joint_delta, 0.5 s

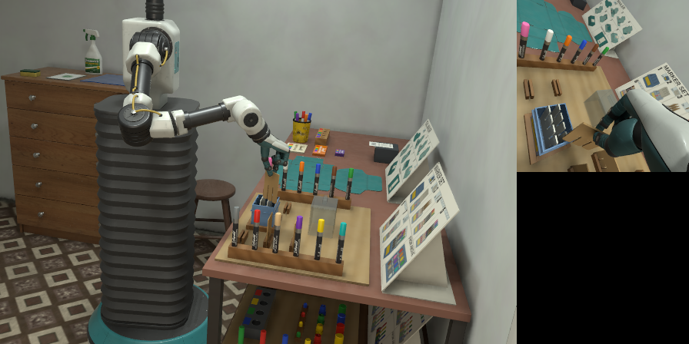R joints 0 56 114 67 -65 -14, 441 -362 217, 5 3 -100, 84 55 5, 0, tips 15 39 124, 16 53 126, 6 44 69, -10 41 61, -21 40 55. Torso joints 455. Base. Camera 411 -1879 731, -1 95 -32, 100 3 7

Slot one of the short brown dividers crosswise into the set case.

R583424464590352288500t501505498i501495498m500500501r500500500l500500500 B500500500
